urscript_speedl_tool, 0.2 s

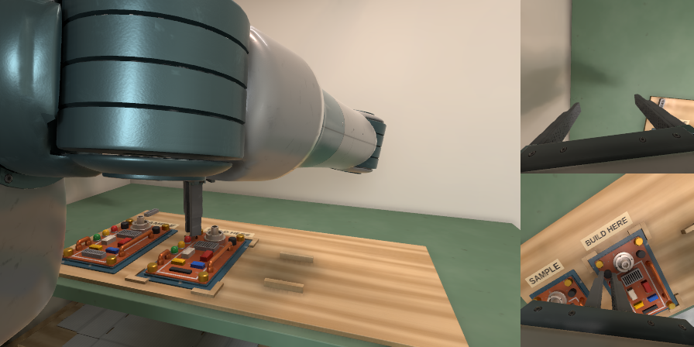R -145 284 735, 0 100 0, 56 0 -83, 16. L -475 216 1013, 0 100 0, 100 0 -5, 128. Base. Camera 328, 1 20 98, 100 -3 0

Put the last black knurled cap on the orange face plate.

speedl(in_tool([-0.002, -0.001, 0.014, 0.00, 0.00, 0.00]), a=5) # right
rq_move(255) # right
speedl(in_tool([0.000, 0.000, 0.000, 0.00, 0.00, 0.00]), a=5) # left
rq_move(0) # left
set_base([0.000, 0.000, 0.00])
